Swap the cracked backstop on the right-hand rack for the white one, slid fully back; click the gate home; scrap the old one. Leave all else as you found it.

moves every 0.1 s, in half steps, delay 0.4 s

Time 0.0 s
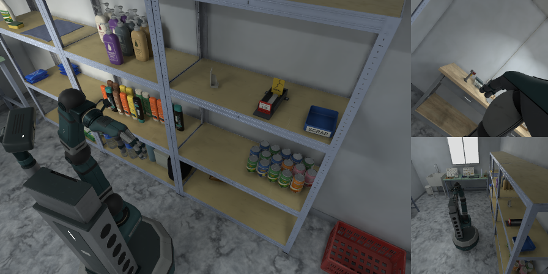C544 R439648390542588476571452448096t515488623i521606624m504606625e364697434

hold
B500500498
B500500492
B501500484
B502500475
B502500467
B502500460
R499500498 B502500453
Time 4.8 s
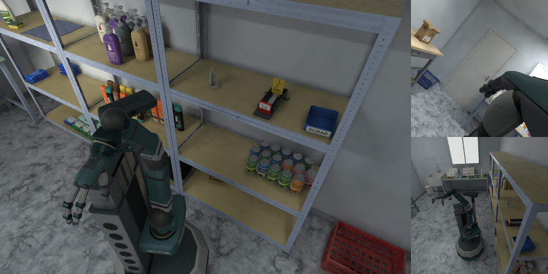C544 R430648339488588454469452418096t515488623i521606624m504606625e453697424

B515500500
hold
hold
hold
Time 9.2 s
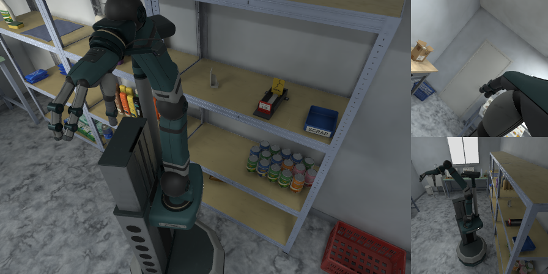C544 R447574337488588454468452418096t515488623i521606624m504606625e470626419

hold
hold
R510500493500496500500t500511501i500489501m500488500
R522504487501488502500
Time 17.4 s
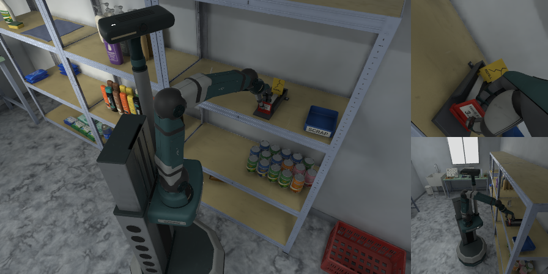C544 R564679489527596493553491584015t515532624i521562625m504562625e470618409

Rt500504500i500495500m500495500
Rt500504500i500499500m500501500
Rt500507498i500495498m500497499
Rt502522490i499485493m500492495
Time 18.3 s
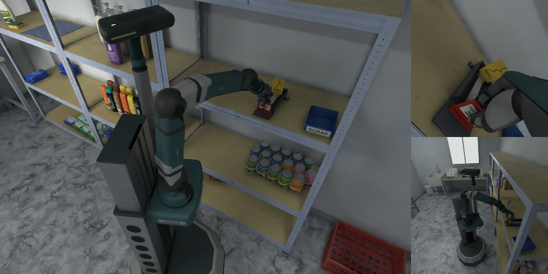C544 R564679489527596493553491584001t515539624i522554625m504555625e470618409

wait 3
R502498499
hold
hold
R502486499
R502472499
R499460498
R499456503502500499500
R496452527505498497500t506535480i498473485m502485492
R491452554510494493500
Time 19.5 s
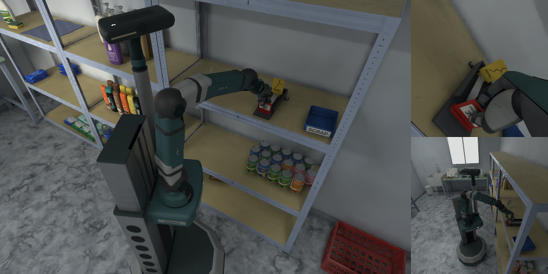C544 R564678489527596493553491584000t515540623i521554625m503555625e470618409

R488470582510488493500
R485488599509486496500
R484506606498482501500
R482520603489480505500
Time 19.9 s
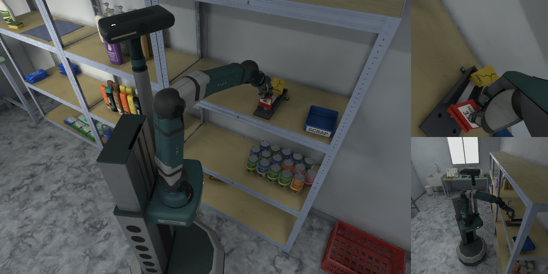C544 R563668493529596497552487585000t516540623i521554625m502554625e470618410

R488542578489484505500
R490558547495490503500t504535480
R493552521498496501500
R495538507
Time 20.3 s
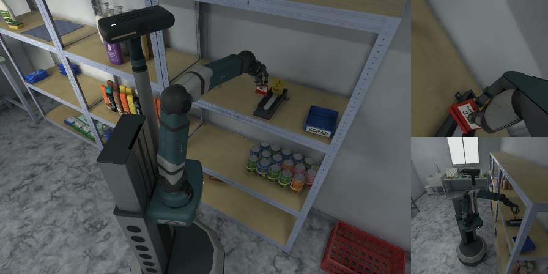C544 R561666510531595502543484589000t516540623i520555625m501553625e476619417

R498520501
hold
hold
R500502500
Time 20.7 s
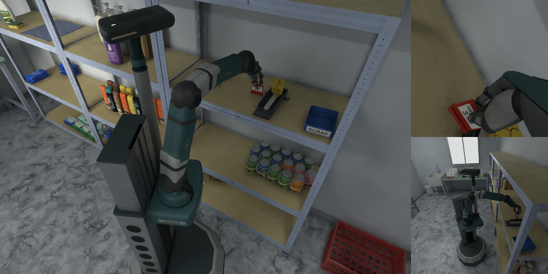C544 R559676522528596499536491593000t516540623i520555625m501553625e482621426

R500502500499502503500
Rt503535480i498472484m504486492
hold
hold
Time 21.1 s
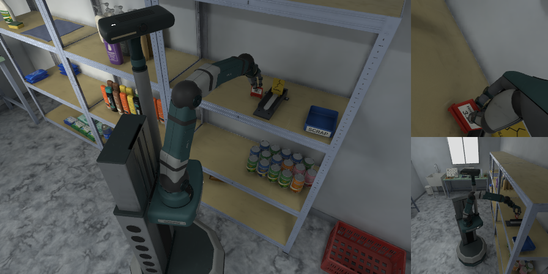C544 R559678522528596499536491593000t516540623i520555625m501553625e482621426

Rt501519492i499485493m503492496
Rt500501500i499500500m500499500
Rt500498500i499502500m499502500
Rt500497500i499504500m499504500
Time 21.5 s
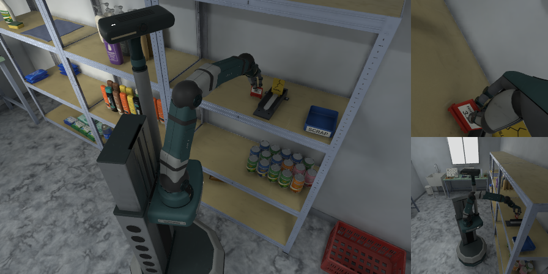C544 R559678522527596498537491592000t516540623i521554625m501553625e482622426

Rt500490500i500510500m499512500
Rt500489500i500511499m501512500
Rt500492500i500507500m502508500
Rt499497500i500502500m503502500
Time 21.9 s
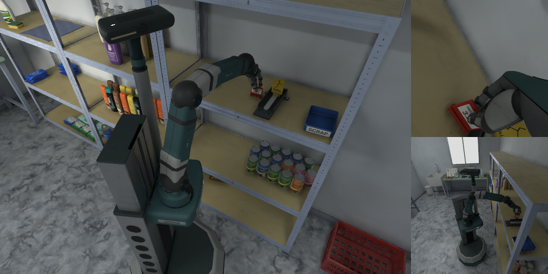C544 R559678522527596498537491592003t516537624i521557626m501555625e482622426

hold
hold
R500486500t500492500i500508500m501509500
R500468500
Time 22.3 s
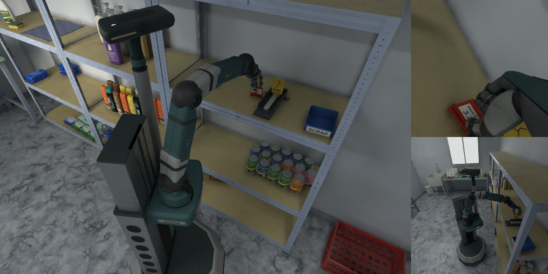C544 R559678522527596498537491592023t516528624i521566625m502566625e482622426

R502446499
R504428500502500499500
R520416499507506496500
R537416497513512496500
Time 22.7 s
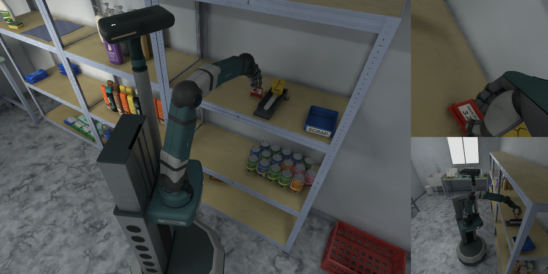C544 R559676522527596498537491592030t515525624i521569625m504570625e482622426

R564444497516518496500
R586478497515520499500
R591498499503518505500
R582504499489512510500
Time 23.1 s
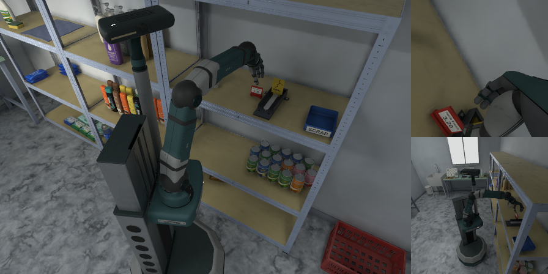C544 R561663522528596500538489592039t515520624i521574625m504575625e482622426

R555512499489506510500
R532516497492502506500
R513508496
hold
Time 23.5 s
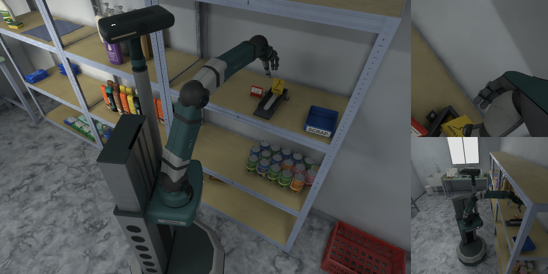C544 R578656522526596502551484585039t515520624i521574625m504575625e494627434

R502502499
hold
R500502500500500500500t500504500i500495500m500496500
R500508500498500501500
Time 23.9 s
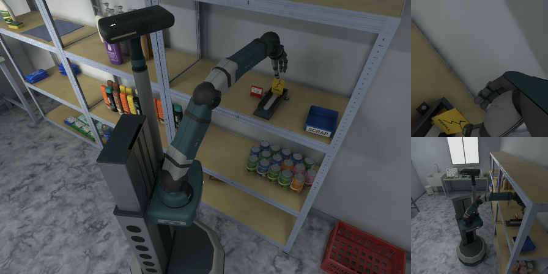C544 R584658522522597497553491584039t515520624i521574625m504575625e498631437

R499518498497500504500i500495500m500496500
R499530498t500503500i500495500m500496500
R500536500t500503500i500495500m500496500
R500532500i500495500m500496500
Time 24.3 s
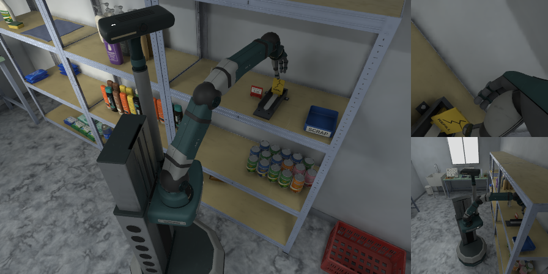C544 R584659522522597497553491584036t515521624i521572625m504573625e498631437

R500526500498500501500t500503500i500495500m500496500
Rt500503500i500495500m500496500
R500504500500500500500i500495500m500496500
Rt500498500i500495500m500496500
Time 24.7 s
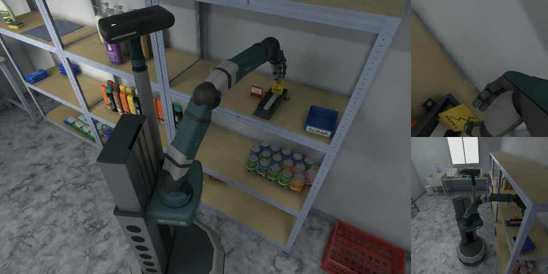C544 R584666522521598496553492584026t515525624i521565625m504568625e498630437

Ri500494500m500496500
Ri500494500m500496500
Ri500494499m500496500
Ri500495499m500495500
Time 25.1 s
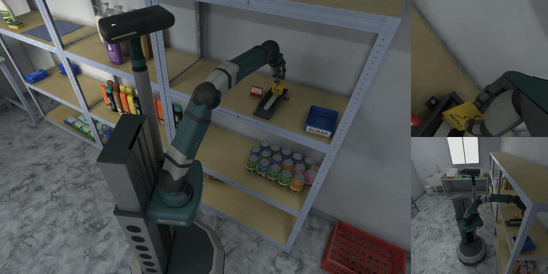C544 R584668522521598495553493584019t515528624i521560626m504563625e498630437

Rm500495500
Ri501500500m500495500
Rm500495500
Rt500502500i500499500m499500500
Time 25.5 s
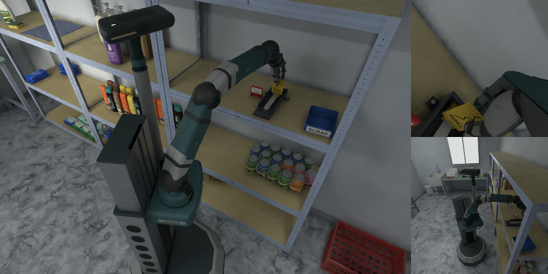C544 R584668522521598495553493584015t515525624i521553625m504558625e498630437

Rt500507499i499496498m500500499
Rt501513498i499492497m500498498
Rt502517495i499488495m501496497
Rt501514496
